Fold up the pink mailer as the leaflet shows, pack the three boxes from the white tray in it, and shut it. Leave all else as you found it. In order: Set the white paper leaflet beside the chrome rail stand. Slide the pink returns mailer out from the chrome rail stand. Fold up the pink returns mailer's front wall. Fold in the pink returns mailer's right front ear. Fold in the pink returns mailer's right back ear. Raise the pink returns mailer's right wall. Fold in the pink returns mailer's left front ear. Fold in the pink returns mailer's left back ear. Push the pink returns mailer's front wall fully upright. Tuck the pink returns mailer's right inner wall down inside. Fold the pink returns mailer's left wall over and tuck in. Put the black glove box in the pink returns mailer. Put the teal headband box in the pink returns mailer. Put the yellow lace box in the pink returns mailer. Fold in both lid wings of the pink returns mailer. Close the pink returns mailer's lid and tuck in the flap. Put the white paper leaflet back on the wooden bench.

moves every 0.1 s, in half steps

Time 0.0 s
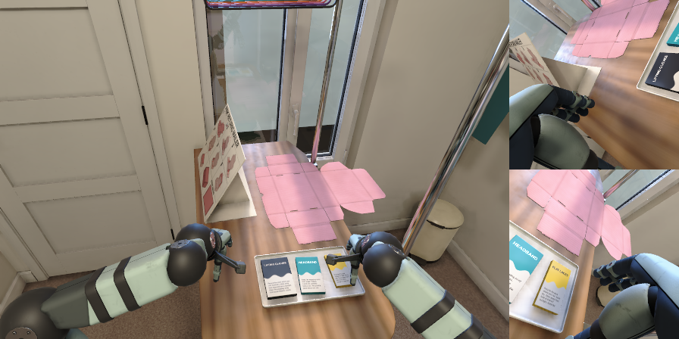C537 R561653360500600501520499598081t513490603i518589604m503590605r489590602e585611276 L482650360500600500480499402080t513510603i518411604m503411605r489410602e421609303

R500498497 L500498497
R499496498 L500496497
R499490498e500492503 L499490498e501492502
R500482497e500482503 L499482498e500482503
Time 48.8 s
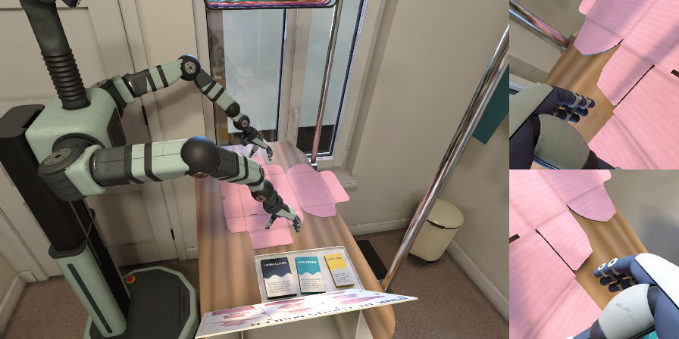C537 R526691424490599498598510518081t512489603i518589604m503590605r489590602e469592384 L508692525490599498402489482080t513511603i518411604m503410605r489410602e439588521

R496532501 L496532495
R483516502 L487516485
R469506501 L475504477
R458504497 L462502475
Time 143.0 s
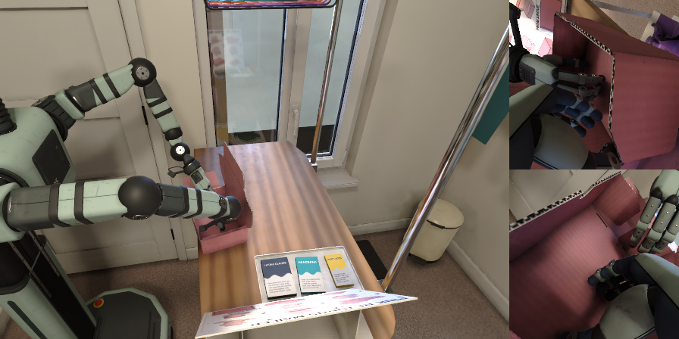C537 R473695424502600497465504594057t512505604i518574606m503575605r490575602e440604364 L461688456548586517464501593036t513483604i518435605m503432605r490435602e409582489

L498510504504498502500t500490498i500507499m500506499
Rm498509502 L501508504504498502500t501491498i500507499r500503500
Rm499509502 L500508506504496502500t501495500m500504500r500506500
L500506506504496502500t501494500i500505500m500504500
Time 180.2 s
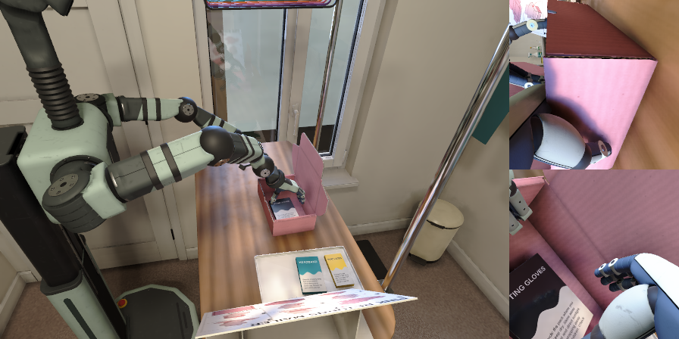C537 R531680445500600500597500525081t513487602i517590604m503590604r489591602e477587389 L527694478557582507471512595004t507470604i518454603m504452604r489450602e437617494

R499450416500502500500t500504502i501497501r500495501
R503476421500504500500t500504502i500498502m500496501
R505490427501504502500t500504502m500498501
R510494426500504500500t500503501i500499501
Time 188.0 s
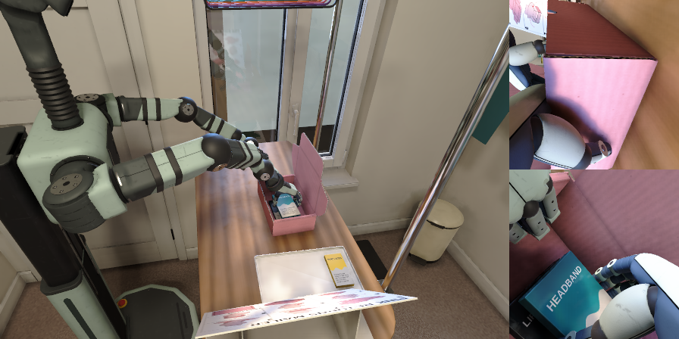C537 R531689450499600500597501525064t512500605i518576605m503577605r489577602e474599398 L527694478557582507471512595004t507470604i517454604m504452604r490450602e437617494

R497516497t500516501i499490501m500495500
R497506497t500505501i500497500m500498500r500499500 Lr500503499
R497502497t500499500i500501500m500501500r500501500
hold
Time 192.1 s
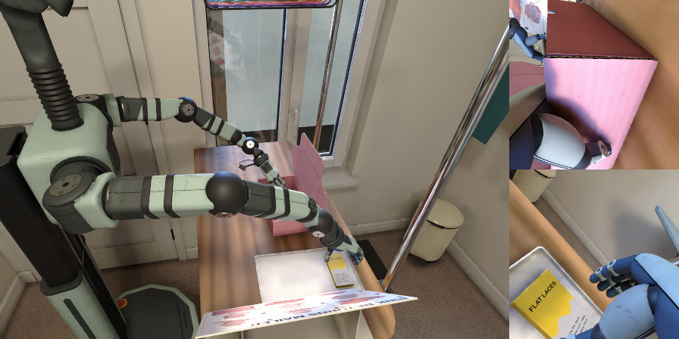C537 R566683386500600500599500514068t513499604i518579606m503580605r489580602e484597360 L527694478557582507471512595004t507470604i519455604m503452604r490450602e437617494

R495498504 Li499506497
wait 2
Lt505479492i499508497m501506497
Lt505476490i499510496m501507496
R495514497t500502500i500501500r500499500 Lt506474488i499511495m501508496
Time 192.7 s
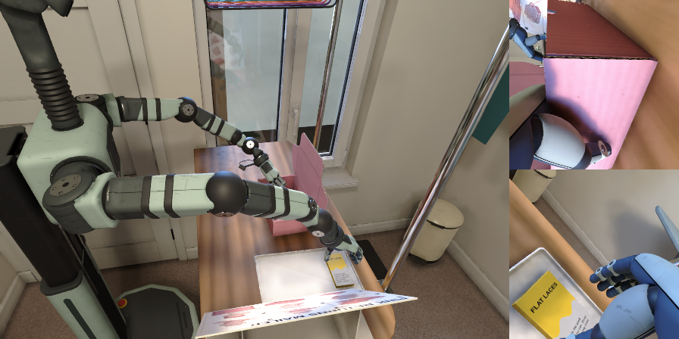C537 R566683387500600500599500514068t513499604i518579606m503580605r489580602e484597360 L527694478557582507471512595004t507470604i518454604m503452604r490450602e437617494

R493544492t500501500i500500499m500499500 Lt505476490i499510496
R492558491 Lt504481493i498507497m501507497
R495548497i500499500
R497530500499498498500t500504500i500498500m500497500r500497500 Lt505480492i498508497
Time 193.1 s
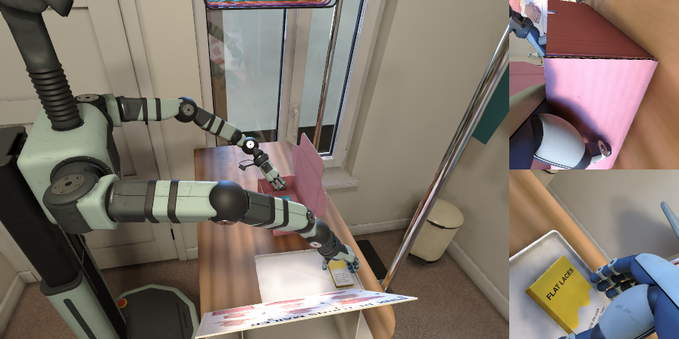C537 R565693386500600500599500514066t513500604i518579605m503579605r489580602e484605361 L527694478557582507471512595004t507470604i518454604m504452604r490450602e437617494

R497512500t500508500i500494500m500494500r500494500 Lt504481493r500503499
R496500498500500500500t500511500i500491500m500491500r500491500
Rt500505500i500494500m500490500r500490500
Rt500504500i500494500m500495500r500495500
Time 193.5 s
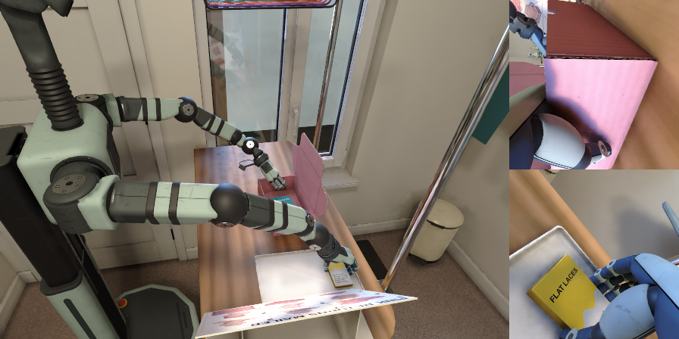C537 R565694386500600500599500515052t513507604i518572605m503572605r489572602e484606361 L527694478557582507471512595004t507470604i517454604m504452604r489450602e437617494

Rt500505500i500497500m500501500r500500499
Rt500516499i500494500m500499500r500499500
Rt501525496i500490499m500497499r500498500
Rt501525496i500488499m500495499
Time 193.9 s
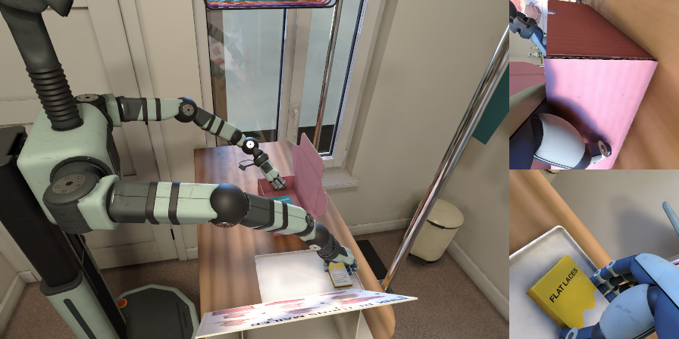C537 R565694386500600500599500515050t513509604i518571605m503572605r489572602e484606361 L527694478557582507471512595004t507470604i517454604m504452604r489450602e437617494

Rt501525496i500486499m500492499
R498498501i500485499
hold
hold
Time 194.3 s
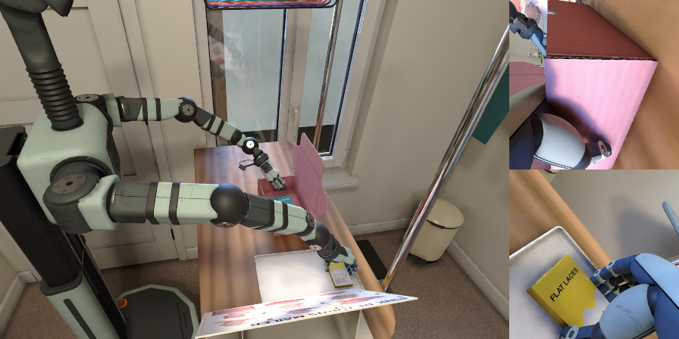C537 R566694386500600500599500515049t513509605i518571605m503571605r489571602e484607362 L527694478557582507471512595004t507470604i517454604m504452604r489450602e437617494

R497498500
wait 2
R497466503
R494434508
R478424514 Lt505479492i500509496
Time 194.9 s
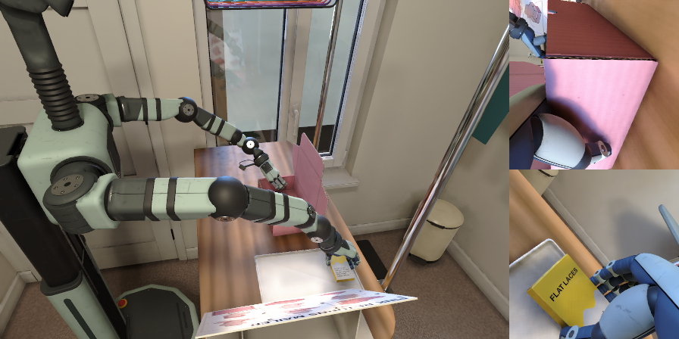C537 R565686387500600500599500515049t513509605i518571605m503571605r489571602e484601360 L527694478557582507471512595004t507470604i517454604m504452604r489450602e437617494

R457436521500498500500 Lt504481493
R437442528500496500500
R420448532 Li500508496
R418458539500498500500
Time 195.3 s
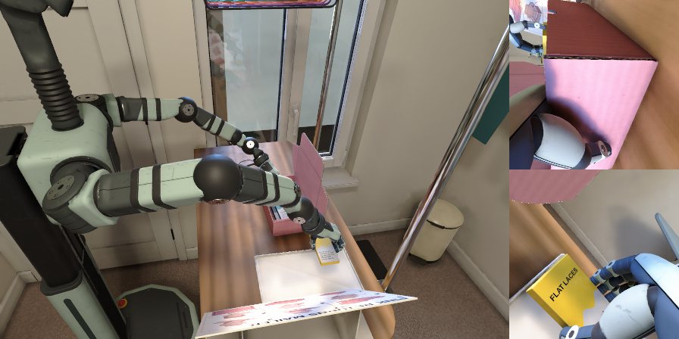C537 R553676392500600500599500516049t513509605i518571605m503571605r489571602e482584355 L527694478557582507471512595004t507470604i518455604m504452604r489450602e437617494

R426468546500496500500t500524495r501496500e490464501
R441478554498496501500e495480515
R453484562498496501500
R458490573
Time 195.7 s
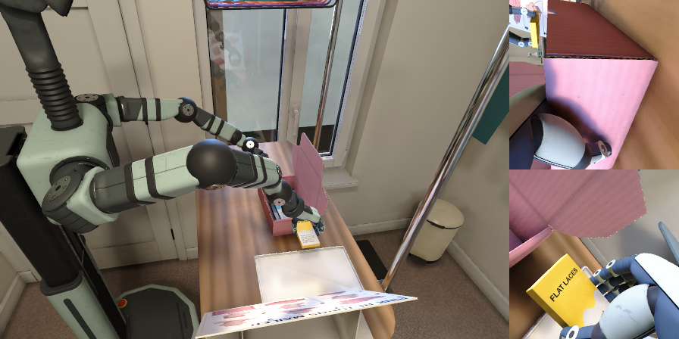C537 R540671403500600500598500519049t513509604i518571605m503571605r490571602e479577357 L527694478557582507471512595004t507470604i519455604m504452604r489450602e437617494

R460490582500496500500
R464494587500496500500
R469496590500496500500
R476502597500496500500
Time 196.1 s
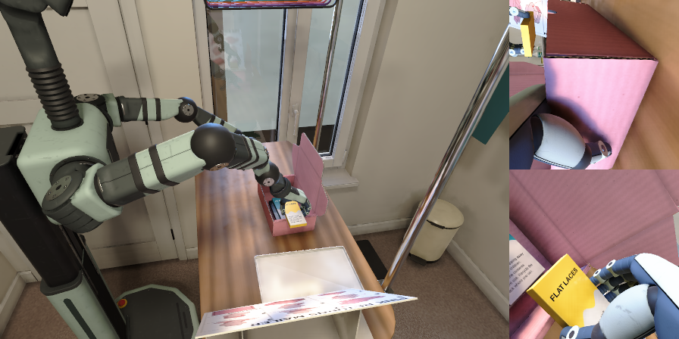C537 R532670424500600500598500522049t513509604i518571605m503571605r490571602e478577371 L527694478557582507471512595004t507470604i519455604m504452604r489450602e437617494

R481506606500496500500
R487512617500496500500
R493516614500496500500
R495512573
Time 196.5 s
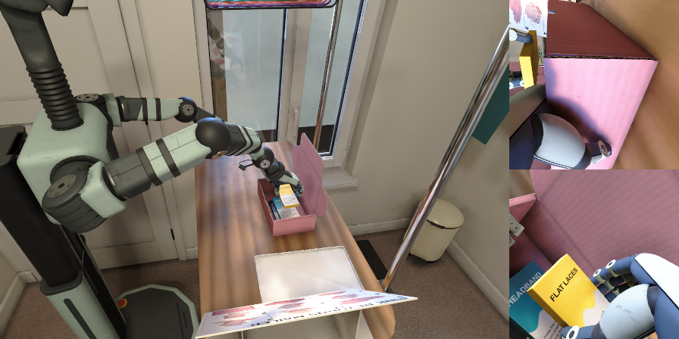C537 R530673448500600500597501525049t513509604i518571605m503571605r490571602e475584391 L527694478557582507471512595004t507470604i519455604m504452604r489450602e437617494

Lt505479492
hold
Lt506477490i498510496m500508496r501504499
R497498497 Lt505481493i498507497m499507497r501503499
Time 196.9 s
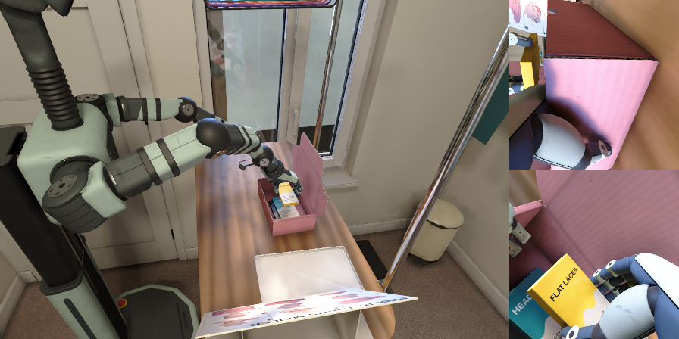C537 R530673449500600500597500525049t513509604i518571605m503571605r490571602e474586393 L527694478557582507471512595004t507470604i518455604m504452604r489450602e437617494

Li499508497
R499498498
hold
hold
hold
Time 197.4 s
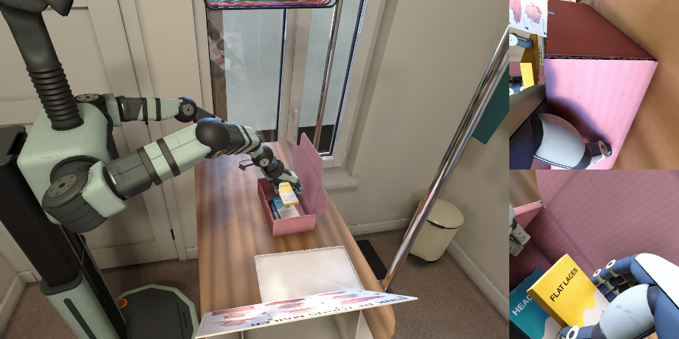C537 R530673449500600500597500525049t513509604i518571605m503571605r490571602e474586393 L527694478557582507471512595004t507470604i519455604m503452604r490450602e437617494

R501538502
R504572507
R501570507
R501542502 Lt505479492
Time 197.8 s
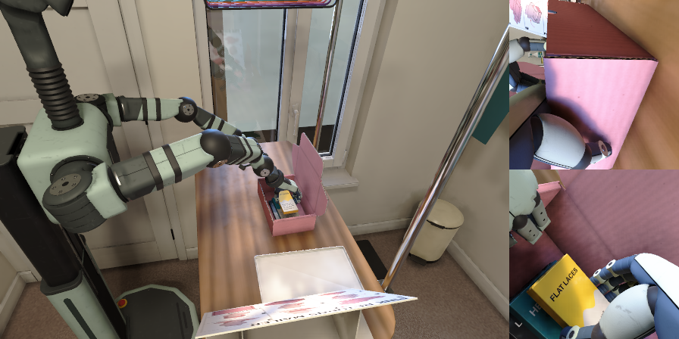C537 R530684450500600500597500525049t513509604i518571605m503571605r490571602e474595397 L527694478557582507471512595004t507470604i519455604m503452604r490450602e437617494

R497524497 Lt505476490i498510495m501508496
R496514495t499518497i499489499m501495499r500498500 Lt506474488i498512494m501509495r500504499
Rt500506500i500496500m500498500r500499500 Lt505481493i499508497m501507497r500503499
R499500498t500499500i500501500m500501500r500501500
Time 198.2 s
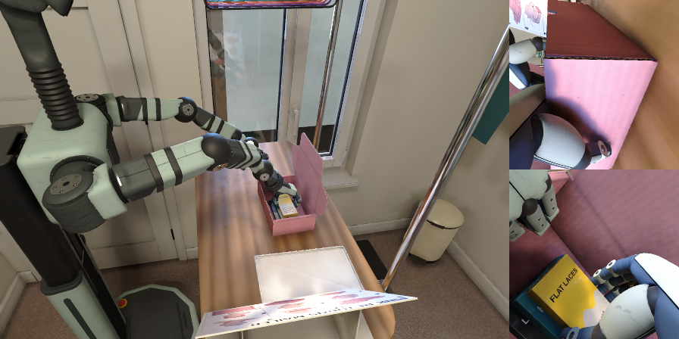C537 R530688450500600500597500525050t513509604i518571605m503571605r490572602e474598397 L527694478557582507471512595004t507470604i517455604m503453604r490450602e437617494

hold
Ri500501500m500501500r500501500 Li499508496m501507496
Rt500501500i500501500m500501500r500501500
Rt500498500i500503500m500503500r500503500
Rt500492500i500507500m500507500r500507500
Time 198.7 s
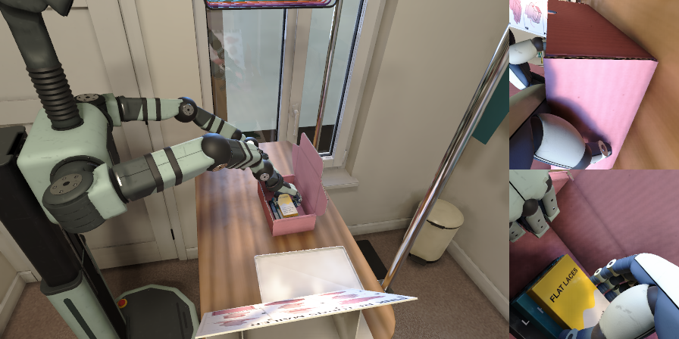C537 R530688450500600500597500525056t513506604i518574605m503574605r490574602e474598397 L527694478557582507471512595004t507470604i517455604m504453604r490450602e437617494

hold
Rt500495500i500503500m500503500r500503500
Rt500499500
Rt500501500i500498500m500498500r500499500
Ri500499500
Rm500499500
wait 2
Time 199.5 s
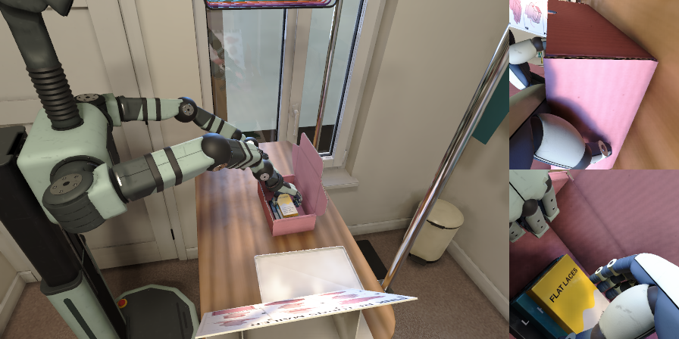C537 R531688450500600500597500525065t513501604i518578605m503578605r490578602e474598397 L527694478557582507471512595004t507470604i517455604m504453604r490450602e437617494

R497480497
R497462497
R497452497 Lt504479492i500509496
R494450500t500502500i500499500m500498500r500499500 L496498498t504481493
